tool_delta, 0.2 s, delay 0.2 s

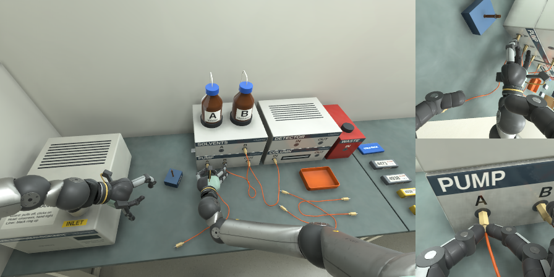R 2 750 477, -2 42 91, 100 0 2, 0, tips 0 -9 144, 23 77 145, 0 8 146, -23 87 142. L -201 618 308, 56 73 39, 60 -68 43, 40, tips 0 30 129, 23 -103 129, 0 -28 131, -23 -102 129. Base. Camera 799, 0 75 66, 100 0 0

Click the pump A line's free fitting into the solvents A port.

R500501499500501500500t500522488i500500500m500465479r500503498 L500500500t500500500i500500500m500500500r500500500 B500500500
